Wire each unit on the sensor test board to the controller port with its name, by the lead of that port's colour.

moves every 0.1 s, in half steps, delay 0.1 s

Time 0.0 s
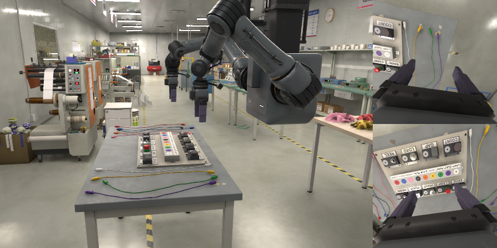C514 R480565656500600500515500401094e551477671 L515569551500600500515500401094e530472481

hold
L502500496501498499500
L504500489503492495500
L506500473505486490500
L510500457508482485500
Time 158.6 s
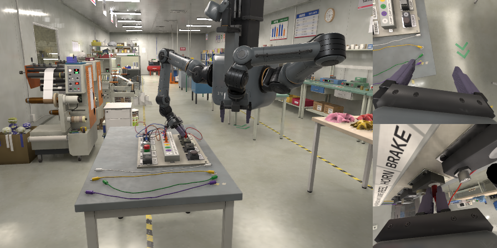C514 R498632701561570463552500585013e468504725 L552568544509587549599500483094e622495501

R499514503497500497500
R499516503497500503500
R499520503501500513500
R498524501508500516500
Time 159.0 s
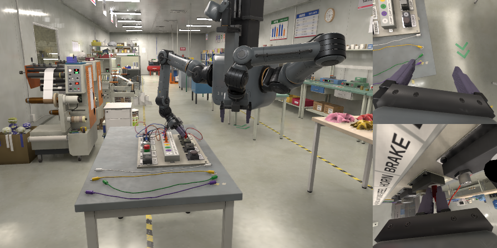C514 R498632701562567460552502585013e467505725 L552568544509587549599500483094e622495501

R498526501514500514500
R498526501510498509500
R498522501503498503500
R500510500503500503500
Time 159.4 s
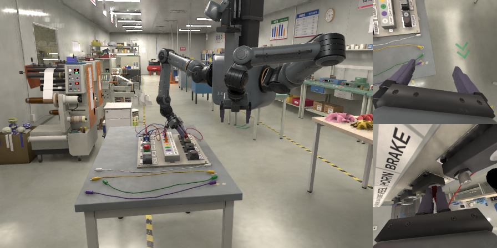C514 R498632701561570463552501586013e467505725 L552568544509587549599500483094e622495501

R502496499504502505500
R502494499
R502494499500500500500
hold
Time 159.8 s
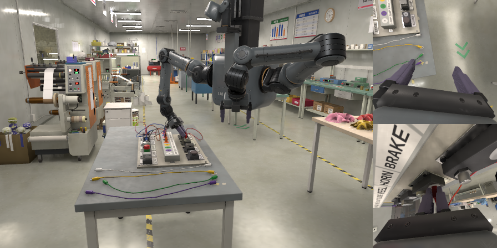C514 R498632701559572464552500585013e468503725 L552568544509587549599500483094e622495501

hold
R500498500499500498511
R500500500
hold
hold
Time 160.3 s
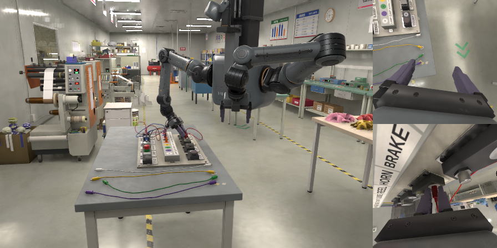C514 R498632701560571464552500585024e468503725 L552568544509587549599500483094e622495501

hold
hold
hold
R497492503
R491478505
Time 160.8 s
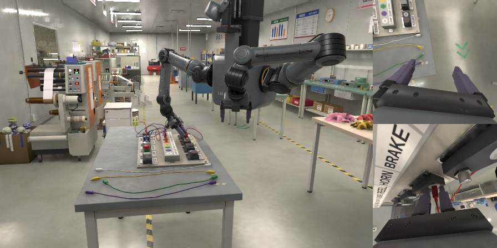C514 R498632701560571463552500585024e468503725 L552568544509587549599500483094e622495501

R486458509
R483438511
R478418515
R475406518
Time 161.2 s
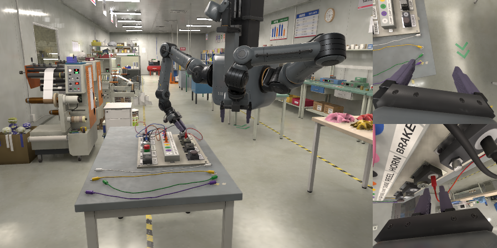C514 R494618704560572464552500585024e472490722 L552568544509587549599500483094e622495501

R471404524
R463408531
R456422542
R450438553
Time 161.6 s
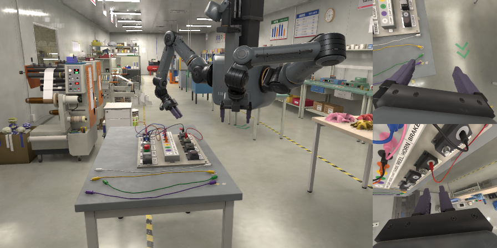C514 R486598711560572464552500585024e479475714 L552568544509587549599500483094e622495501

R439460564
R432478573499500498500
R429492577
R429500577
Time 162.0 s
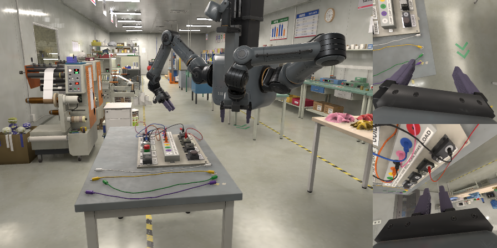C514 R472592727560571463552500585024e472478711 L552568544509587549599500483094e622495501

R434502573
R440502566
R450502553
R460502541
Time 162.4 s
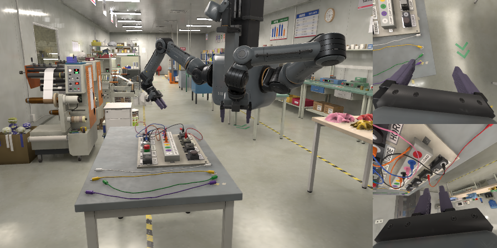C514 R458592741560571463552500585024e463490712 L552568544509587549599500483094e622495501

R474502527
R485502516
R493500509
hold
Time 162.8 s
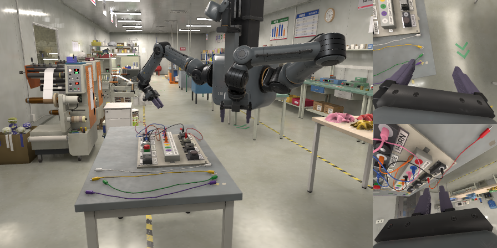C514 R454592745560571463552500585024e461494712 L552568544509587549599500483094e622495501

hold
hold
B499504495
B496516481
R504502499 B493531463
